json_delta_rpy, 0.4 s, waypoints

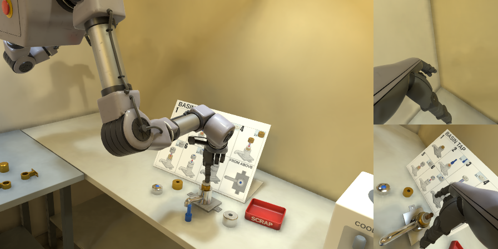R 389 -354 128, 0 0 -100, 79 61 0, 71, tips 15 -12 123, 26 104 125, 5 44 74, -11 40 66, -27 38 59. L 536 447 427, 46 -18 -87, -52 -85 -10, 96, tips 15 12 123, 26 -105 124, 5 -106 125, -16 -106 122, -40 -102 103. Base. Camera -436 -921 671, 72 59 -36, 66 -75 8

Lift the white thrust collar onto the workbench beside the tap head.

{"right": {"position": {"x": 2.4, "y": -0.3, "z": -7.8}, "grip": 0.50, "thumb": {"thumb_x": 0.1, "thumb_y": 15.5, "thumb_z": 0.7}, "index": {"index_x": -1.8, "index_y": -18.5, "index_z": -4.0}, "middle": {"middle_x": 0.0, "middle_y": -0.5, "middle_z": 0.5}, "ring": {"ring_x": -0.3, "ring_y": 0.6, "ring_z": -0.5}, "little": {"little_x": 0.0, "little_y": 0.0, "little_z": 0.1}}, "base": {"forward": -0.1, "left": -0.1, "turn_left": 0.0}}
